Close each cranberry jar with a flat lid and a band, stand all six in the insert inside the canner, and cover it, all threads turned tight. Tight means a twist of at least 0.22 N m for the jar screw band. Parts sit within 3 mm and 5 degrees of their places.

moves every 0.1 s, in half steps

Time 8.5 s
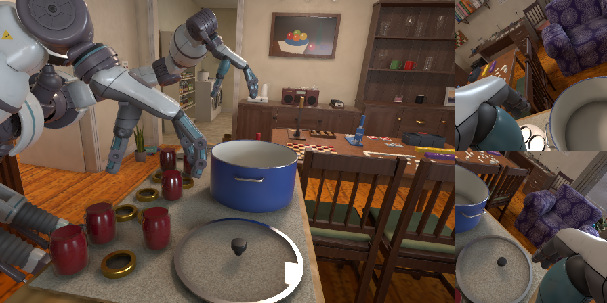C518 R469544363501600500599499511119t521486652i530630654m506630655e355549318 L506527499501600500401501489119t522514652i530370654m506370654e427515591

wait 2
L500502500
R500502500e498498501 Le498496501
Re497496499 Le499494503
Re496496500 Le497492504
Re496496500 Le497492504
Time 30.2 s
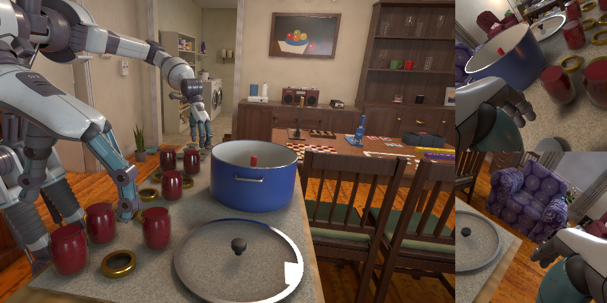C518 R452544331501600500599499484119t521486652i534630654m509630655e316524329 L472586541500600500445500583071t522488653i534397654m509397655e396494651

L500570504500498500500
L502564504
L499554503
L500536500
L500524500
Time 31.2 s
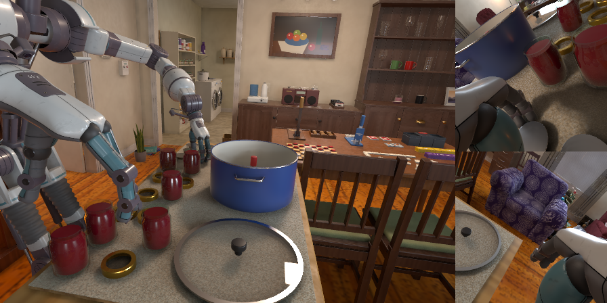C518 R451544331501600500599499484119t521486652i534630654m509630655e316524329 L472603542501600500444501583070t522488653i534397654m509397654e400499648

L500490500
L500478500
L502478499
hold
hold
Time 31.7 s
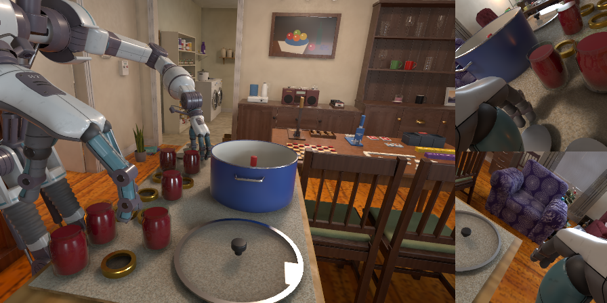C518 R451544331501600500599499484119t521486652i534630654m509630655e316524329 L472600542500600500444500583071t522488653i534397654m509396655e399498649

hold
L501500502t500497500i500502500m500502500
L501500502t500493500i500506500m500505500
L501500502t500490500i500509500m500509500
Lt500489500i500511500m500511500
Lt500490500i500511500m500511500
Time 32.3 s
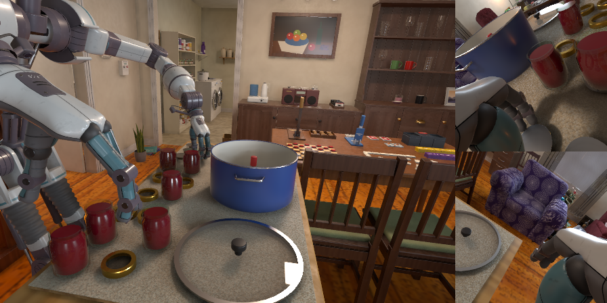C518 R452544331501600500599499484119t521486652i534630654m509630655e316524329 L472600542500600500444500583050t522477653i534408654m509407655e399498649

Lt500491500i500511500m500511500
Lt499500500i500499500m500501500
Lt500497500i499502500m500503499
Lt500495499i499502499m500503498
Lt501493499i499506499m500505499
Lt501492499m500506499
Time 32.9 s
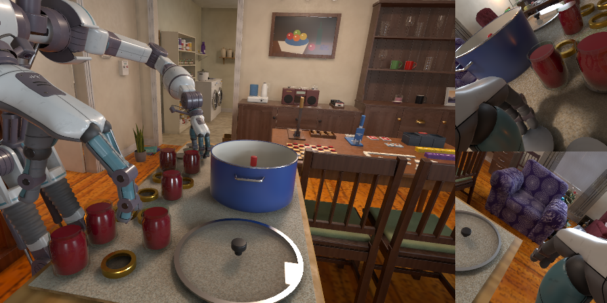C518 R451544331501600500599499484119t521486652i534630654m509630655e316524329 L472600542500600500444500583040t521473653i533414654m509411654e399498649

Lt501491499
Lt501490498i500504499m500506498
Lt501489498m500507498
hold
L500496500t501487498i500505500
L500468500
L501432497
L499402489
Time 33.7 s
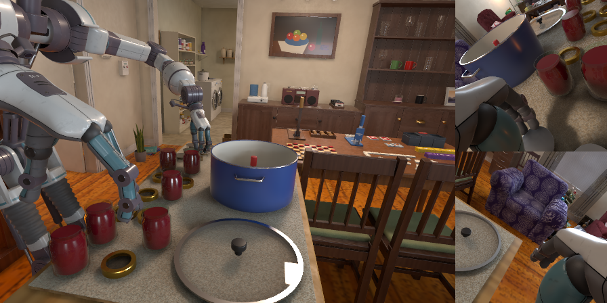C518 R452544331501600500599499484119t521486652i534630654m509630655e316524329 L472593542500600500444500583039t522473653i534415655m509412655e397496650

L492392473e495466507
L483408437
L477434405
L473464382
L472476376500498500500e582518445
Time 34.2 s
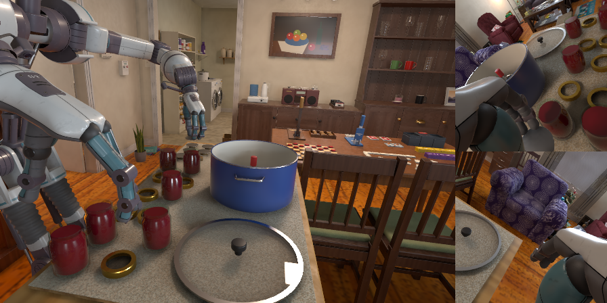C518 R451544331501600499599499484119t521486652i534630654m509630655e316524329 L466572520500600500444500583039t522473653i534415655m509412655e405493646

L469488375e587522436
L467492376e587528427
L466494374e587532418
L467494376e587532409
L467494376e584532402
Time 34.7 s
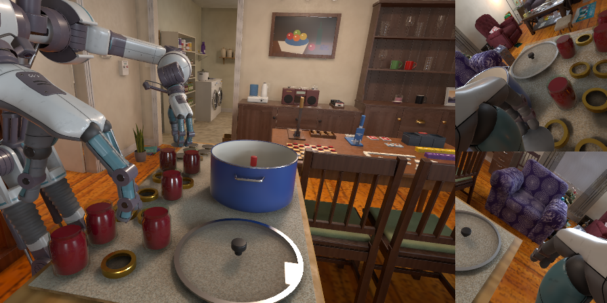C518 R451544331501600499599499484119t521486652i534630654m509630655e316524329 L458570488500600500443500582039t522473653i534415655m509412655e428500626

L466494374e580534393
L468492373499498498500e574530385
L467494376e568528379
L467494376e562526375
L467496376e553526370
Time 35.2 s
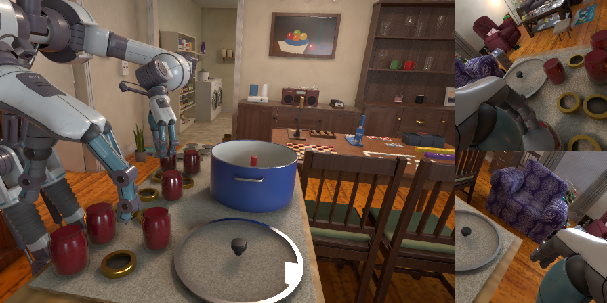C518 R451544331500600499599499484119t521486652i534630654m509630655e317524329 L450569458500600500442500582039t522473653i534415655m509412655e447508595

L469492375e545522367
L467492376e535518366
L467494376500498500500e528516365
L467494376e519512364
L467496376e511512366
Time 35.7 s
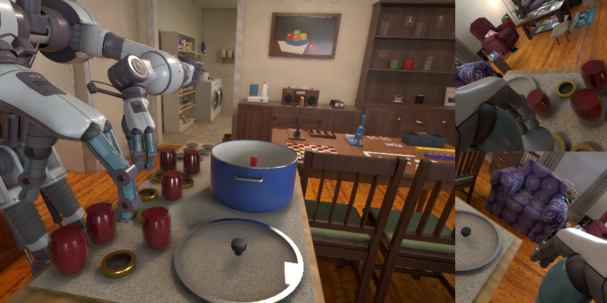C518 R452544331501600499599499484119t521486652i534630654m509630655e316524329 L440567422499600501441499581039t522473653i534415655m509412655e456512558

L467494376e505510367
L467492376e497506368
L467494376e490504372
L469492375e482500374
L469494380e475500379
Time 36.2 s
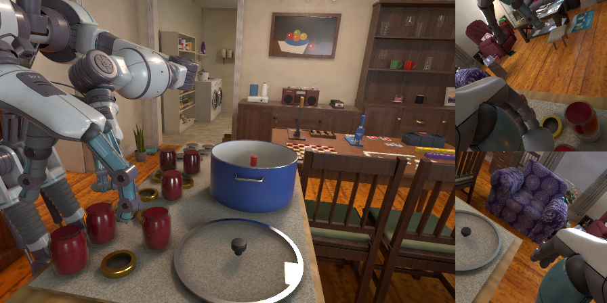C518 R452544331501600499599499484119t521486652i534630654m509630655e317524329 L432565392499600501441499581039t522473653i534415655m509412655e455513523

L474494395497498499500e475498397
L480496416
L489498454
L498498486
hold
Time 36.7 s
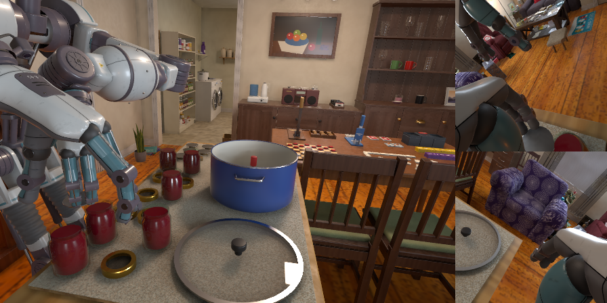C518 R451544331501600500599499484119t521486652i534630654m509630655e316524329 L427564374499600501441499581039t522473653i534415655m509412655e450513505

hold
hold
hold
L486518489
L473536480499500498500
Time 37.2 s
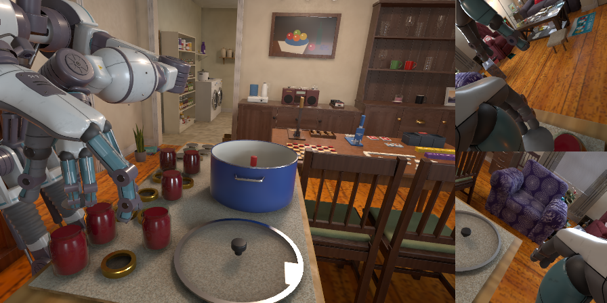C518 R452544331501600500599499484119t521486652i534630654m509630655e316524329 L426567373500600500441500581039t522473653i534415655m509412655e450514505

L465548477
L469548477e475540476
L481542487e476548487
L491532495e480546496
L498522501e487530502
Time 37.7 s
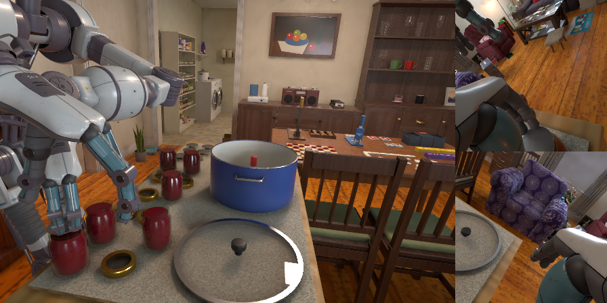C518 R451544331501600500599499484119t521486652i534630654m509630655e316524329 L420577369500600500441500580039t522473653i534415655m509412655e444524500

L500514500e494514501
hold
hold
hold
hold
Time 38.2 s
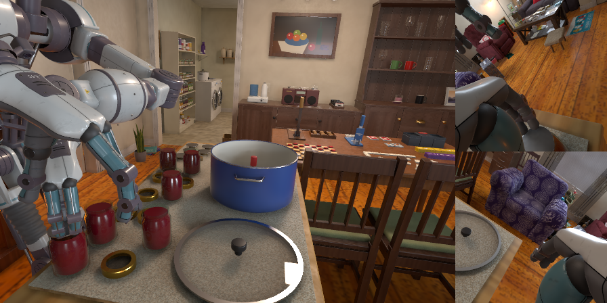C518 R451544331501600500599499484119t521486652i534630654m509630655e316524329 L420578369500600500441500581039t522473653i534415655m509412655e443526501

Li499504498
L500496500t500493498i499500499m500503498
Lt500502499i500492500m500496499
L500496500t500509500i500488501m500491500
L500490500t500511500i500487500m500491500
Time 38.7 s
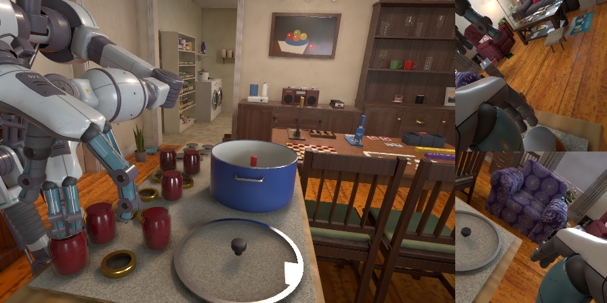C518 R452544331501600500599499484119t521486652i534630654m509630655e316524329 L420578369500600500441500581051t522477653i534406655m509406654e443526501

L502478504i500493500
L506464526t500503500
L509458556
L515466591e535484578
L519480618e538488606
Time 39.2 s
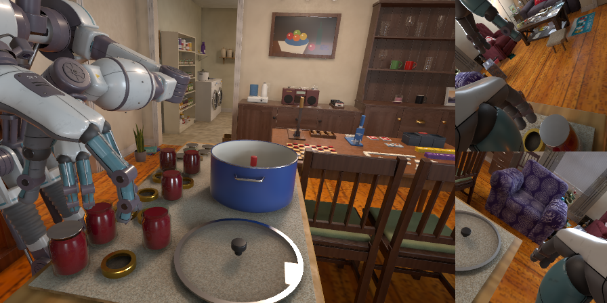C518 R451544331501600500599499484119t521486652i534630654m509630655e316524329 L422569379501600499441501581061t522482653i534402655m509401654e448523510

L524492633503502501500e533496624
L524498633e525500630
L523504631e517498634
L521506632e510494637
L522506634e501492641
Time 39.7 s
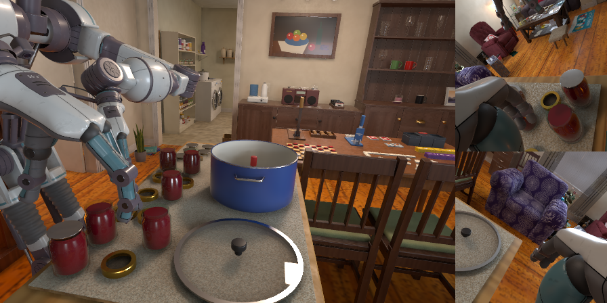C518 R452544331501600500599499484119t521486652i534630654m509630655e316524329 L429569417501600499442501581061t522482653i534402655m509401654e454522544

L522506634e493490643
L522504634501502502500e485486645
L522506634e475482647
L522506634e464478648
L521504632e455472646
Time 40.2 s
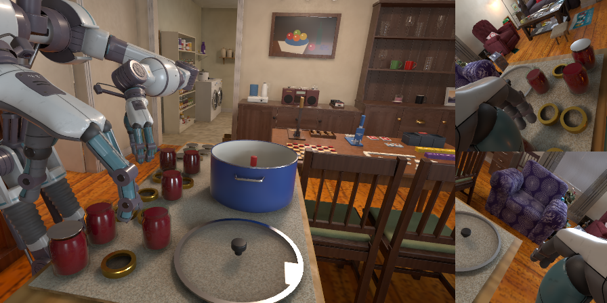C518 R452544331501600500599499484119t521486652i534630654m509630655e316524329 L435570452501600499442501582061t522482653i534402655m509401654e449518583

L521506632e444468647
L523504631e433462643
L523504631e422458639
L523504631501502502500e412456635
L521504632e403452626
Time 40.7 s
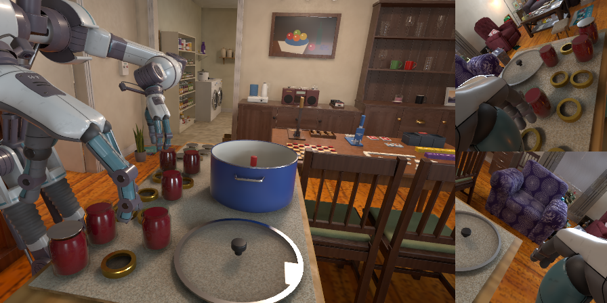C518 R452544331501600500599499484119t521486652i534630654m509630655e316524329 L441571487501600499443501582061t522482653i534402655m509401654e430509621

L523502631e394448617
L523504631e389448606
L520506630e386448595
L520508630
L524508628
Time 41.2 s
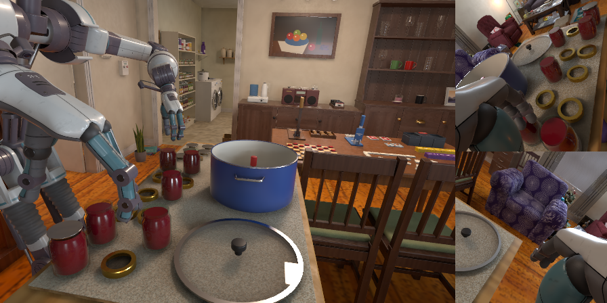C518 R452544331501600500599499484119t521486652i534630654m509630655e316524329 L447572521501600499443501582061t522482653i534402655m509401654e400495649

L521524627501502502500
L519540619
L516554590
L511562555
L505544524
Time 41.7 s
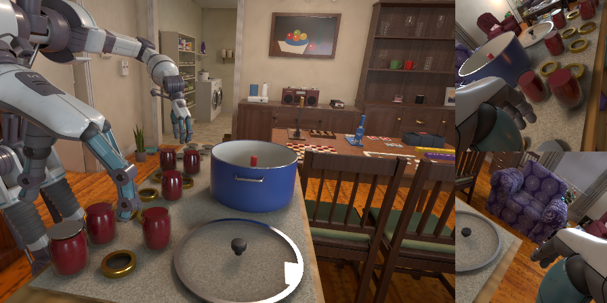C518 R451544331501600500599499484119t521486652i534630654m509630655e316524329 L450584545500600499444501583061t522482653i534402655m509401654e380490658

hold
hold
hold
hold
hold
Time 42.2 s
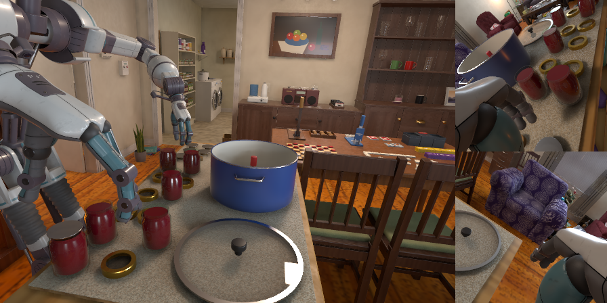C518 R451544331501600500599499484119t521486652i534630654m509630655e316524329 L450585545500600500444500583061t522482653i534402655m509401654e380490658

L502532499
L502562499
L500570500
L501552502e518512491
L500536500
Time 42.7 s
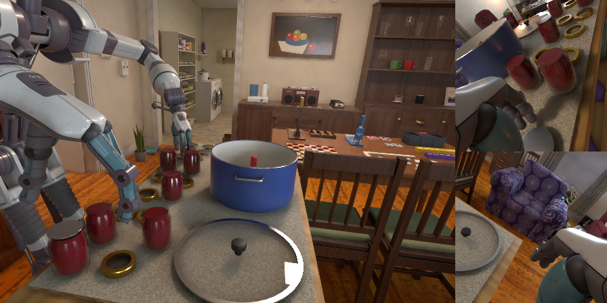C518 R452544331501600499599499484119t521486652i534630654m509630655e316524329 L451598545500600500444500583061t522482653i534402655m509401654e384494656

L500522500
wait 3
L500500500
Lt500497500i500502500m500502500
Lt500494500i500505500m500505500
L503500501t500491500i500508500m500508500
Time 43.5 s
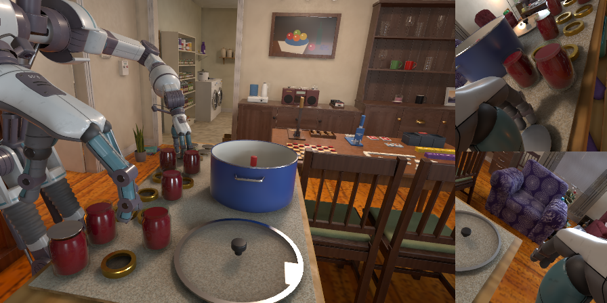C518 R452544331501600500599499484119t521486652i534630654m509630655e316524329 L451600545500600500444500583056t522480653i534404655m509403654e385495656

Lt500489500i500510500m500510500
Lt500495500i500507500m500507500
Lt500496499i500502499m500502499
Lt500495499i500502499m500503499
Lt500493499
Li500503500m500504499
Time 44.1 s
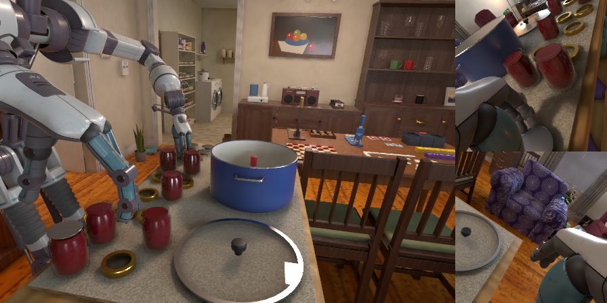C518 R451544331501600500599499484119t521486652i534630654m509630655e316524329 L451600545500600500444500583041t521472653i534413654m509410654e386495656

Lt501492499m500505499
Lt501491499i499503500
Lt501490498m500506498
L500496500
L500468500t501489497i500503499m500507498
L501432497
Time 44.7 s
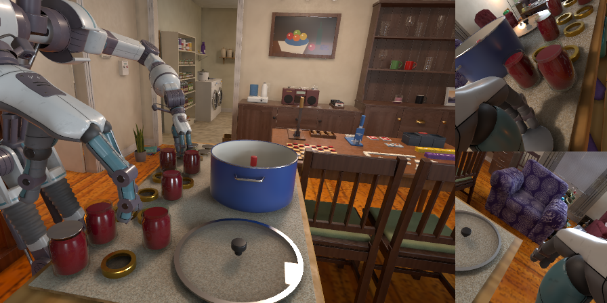C518 R452544331501600500599499484119t521486652i534630654m509630655e316524329 L451598545500600500444500583040t522471653i533413654m509409655e385494656

L499400489
L495390471
L491408435500498500500
L489436399
L489464379e598526455
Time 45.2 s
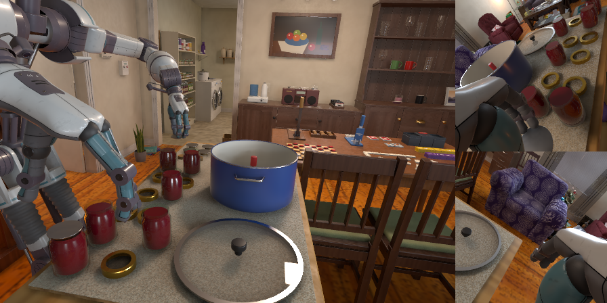C518 R451543331501600499599499484119t521486652i534630654m509630655e316524329 L449575536501600499443501582040t521472653i534413654m510409655e388491655

L488478373e612530442
L485486372e617536429
L483490371500500500500e617544415
L483492371e613546404
L483494371e609546395
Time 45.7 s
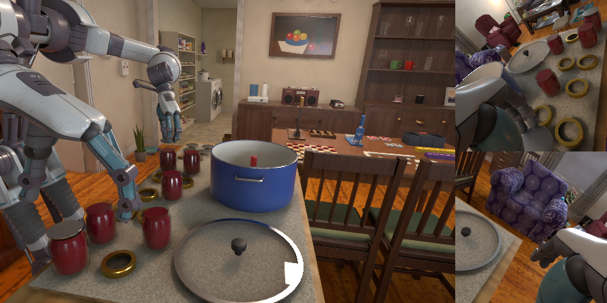C518 R451544331501600499599499484119t521486652i534630654m509630655e316524329 L445570499500600500443500582040t521472653i534413654m510409655e418501635

L484494370499498498500e604544384
L484494370e596542376
L483490371e586536370
L483494373500500500500e577532365
L483492373e567528362
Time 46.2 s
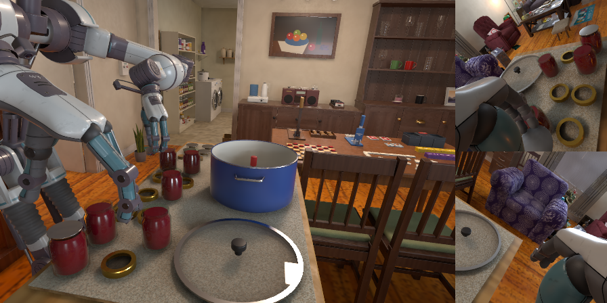C518 R452544331500600499599499484119t521486652i534630654m509630655e317524329 L441568465500600500442500581040t521472653i534413654m510409655e443511602

L484492370e557524360
L483494371e547522358
L483494371499498498500e536518358
L483492373e527514361
L483492373e518508363
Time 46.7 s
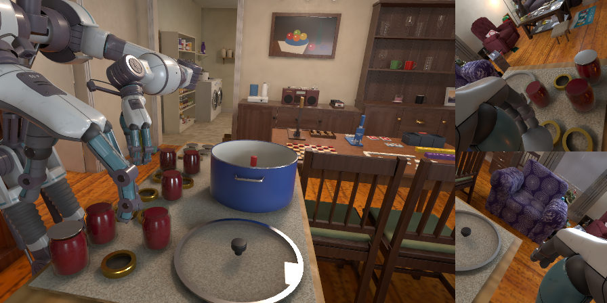C518 R452544331501600499599499484119t521486652i534630654m509630655e317524329 L437566434500600501441499581040t521472653i534413654m510409655e455516564

L482496374e510508364
L484492374e502504370
L488492391e496500389
L490496414e494500414
L495498452
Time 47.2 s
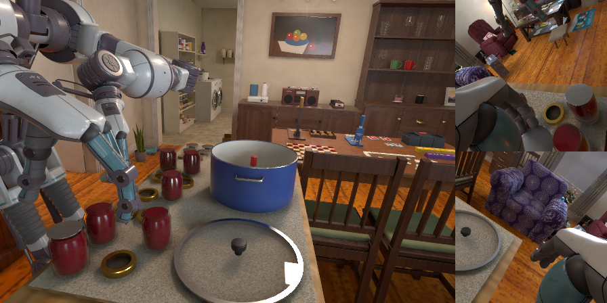C518 R452544331501600499599499484119t521486652i534630654m509630655e316524329 L432565403500600501441499581040t521472653i534413654m510409655e455516532

hold
hold
hold
hold
hold
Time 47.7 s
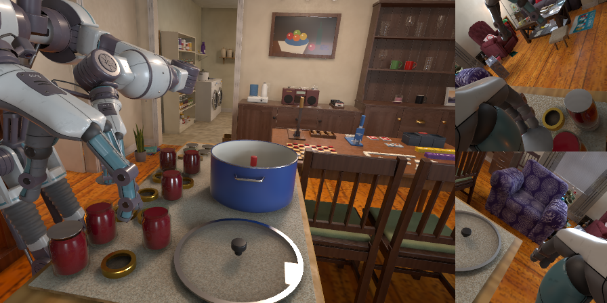C518 R452544331501600499599499484119t521486652i534630654m509630655e316524329 L432564399500600500441500581040t522472653i534413654m510409655e455517530

L488518488
L474538479
L470550474
L474548479
L485540487
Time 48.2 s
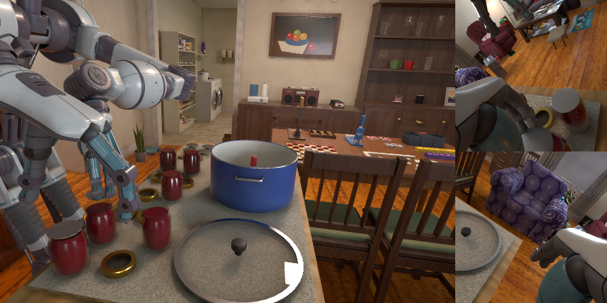C518 R451544331501600500599499484119t521486652i534630654m509630655e316524329 L426573394500600500441500581040t522472653i534413654m510409655e452523525

L494532496e494512496
L498522501
L500512500
L500508500
hold
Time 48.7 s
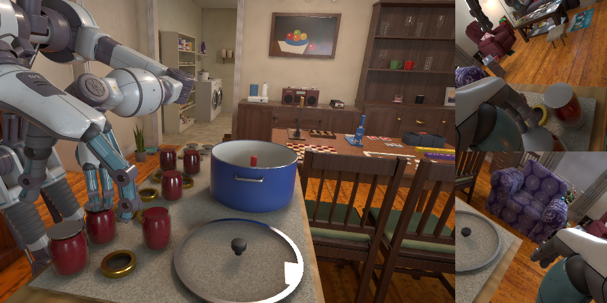C518 R452544331501600500599499484119t521486652i534630654m509630655e316524329 L426579394500600500441500581040t522472653i534413654m510409655e451525524

hold
hold
L500498500t501489498m499507498
L500496500t501494499i499500500m499504499
L500496500t500503500i500493500m500497499
L500496500t500510501i500489501m500493500
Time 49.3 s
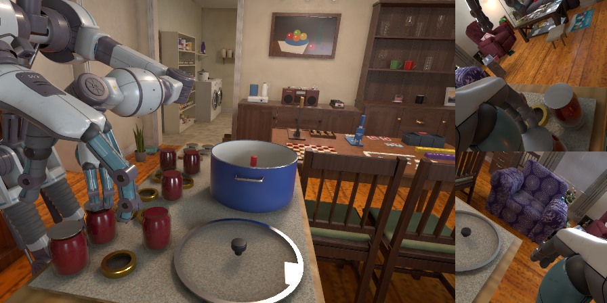C518 R452544331501600500599499484119t521486652i534630654m509630655e316524329 L426578394500600500441500581041t522471653i533412654m509409654e451525524

L500488500t499512501i500489501m500492500
L502478504
L505464524t500504500i500498500m500498500
L510458553t500501500e517474549
L516466590e519474586
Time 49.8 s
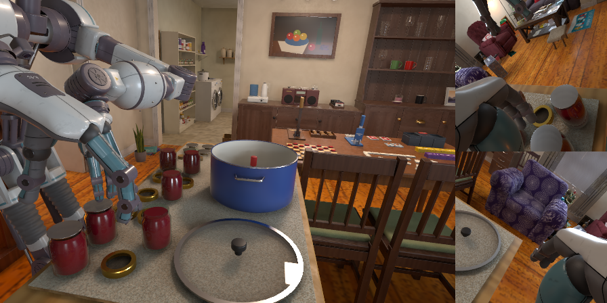C518 R451544331501600500599499484119t521486652i534630654m509630655e316524329 L426573397500600500441500581061t521483653i533402655m509401654e453522529

L520480617501502502500e514482617
L522492629501504502500e507488636
L525498630501506502500e499486642
L524502628501506502500e489484645
L524504628503506501500e479480645
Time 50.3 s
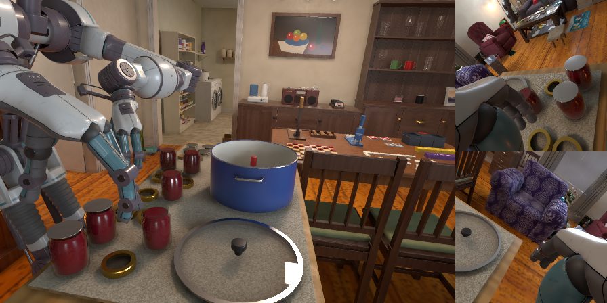C518 R452544331501600500599499484119t521486652i534630654m509630655e316524329 L433569431500600499444501583061t521483653i533402655m509401654e454518564

L522504629503506501500e471476647
L522504629501506502500e460472648
L523504631501506502500e451470648
L525504630501506502500e440464644
L522506629501506502500e429462638
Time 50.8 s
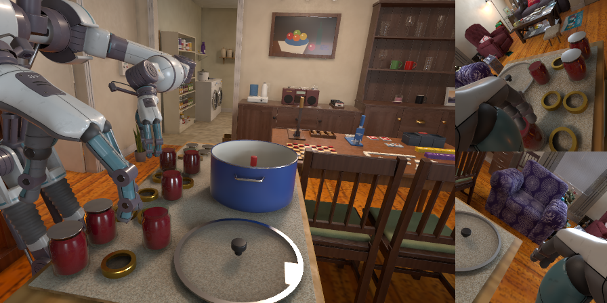C518 R452544331501600500599499484119t521486652i534630654m509630655e316524329 L439570465500600499449501586061t521483654i533402655m509401654e442511603

L522504629501506502500e419458632
L522504629e411454625
L522504629500504500500e401454618
L524502628500506500500e397452605
L524504628501506502500e395454595
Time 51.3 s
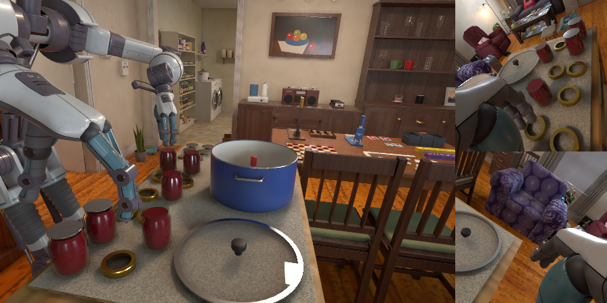C518 R452544331501600500599499484119t521486652i534630654m509630655e316524329 L445571499501600499453501588061t521483654i533402655m509401654e418499636

L523504627501506502500e394456584
L523504627501506502500e393460573
L524504628503506501500e395464563
L524504628503506501500e399468553
L523508627501506502500
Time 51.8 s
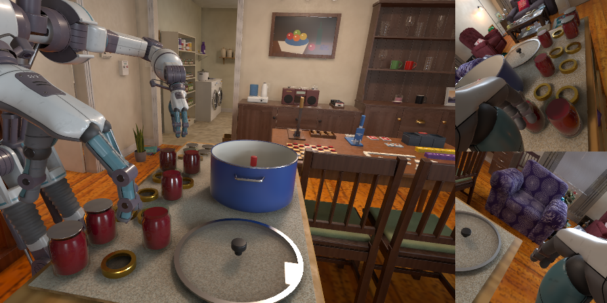C518 R452544331501600500599499484119t521486652i534630654m509630655e316524329 L450571530501600499458501591061t521483653i533402655m509401654e389489655

L523512627500504500500
L522526625500504500500
L520538617501506502500
L516554585
L510562553
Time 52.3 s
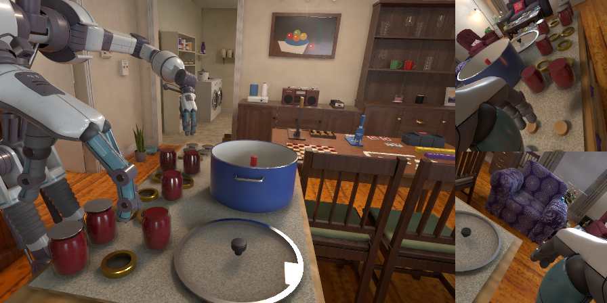C518 R451544331501600500599499484119t521486652i534630654m509630655e316524329 L456578562500600499462501592061t521483653i533402655m509401654e372485661

L504544522502500499500
hold
L500500500
hold
L500506500
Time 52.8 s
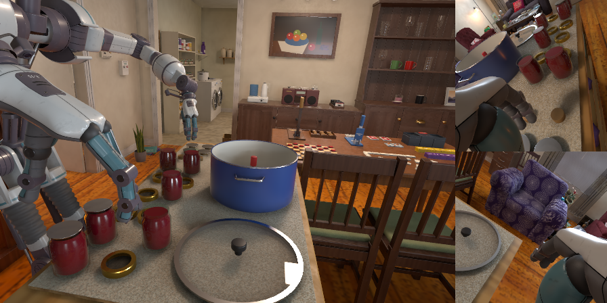C518 R451544331501600500599499484119t521486652i534630654m509630655e316524329 L457585566500600499462501592061t521483654i533402655m509401654e373486661

L502532499
L503558501
L503564501
L503552501
L500534500
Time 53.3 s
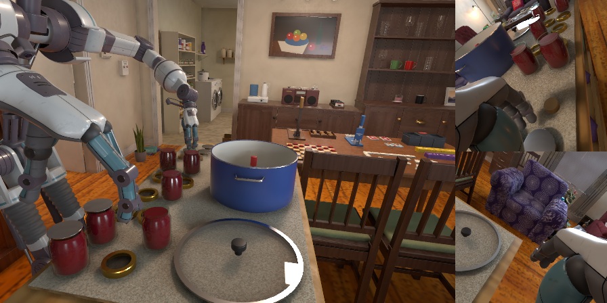C518 R452544331501600500599499484119t521486652i534630654m509630655e316524329 L457596566500600499462501592061t521483654i533402655m509401654e377489659

L497522499
L498510501502502499500
hold
hold
hold
L502500499t500496500i500504500m500503500
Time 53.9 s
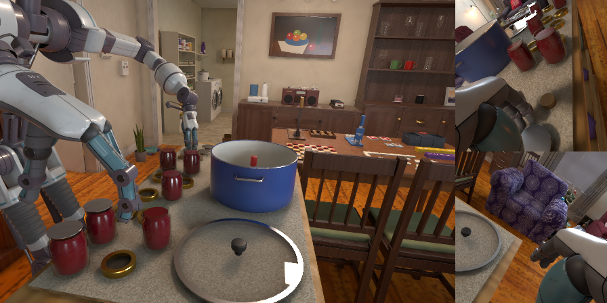C518 R452544331501600500599499484119t521486652i534630654m509630655e316524329 L457600567500600500463500593061t521483654i533402655m509401654e378490659

L503500501t500493500i500507500m500507500
Lt500490500i500510500m500510500
Lt500489500i500511500m500511500
Lt500497500i500502500m500501500
Lt501492498i500504499m500504499
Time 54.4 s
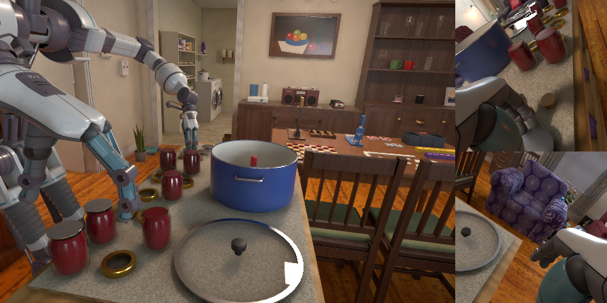C518 R452544331501600500599499484119t521486652i534630654m509630655e316524329 L458600567500600500463500593041t521473654i534413655m509411655e378490659

Lt501487497i499505499m500506498
Lt501486497i499507499
hold
hold
hold
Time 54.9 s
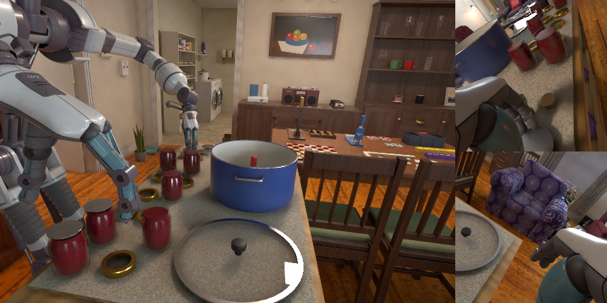C518 R451544331501600500599499484119t521486652i534630654m509630655e316524329 L458600567500600500463500593040t521472653i533414655m509410655e378490659

L500496500
L500464500
L502430495
L505406469
L503406437
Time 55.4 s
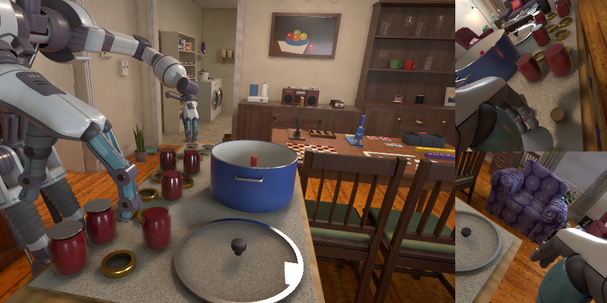C518 R452544331501600500599499484119t521486652i534630654m509630655e316524329 L458588564501600500462500593040t521472653i533414655m509410655e375487660

L507426404e545496487
L509454380
L512470363
L512478359500502500500
L509490365
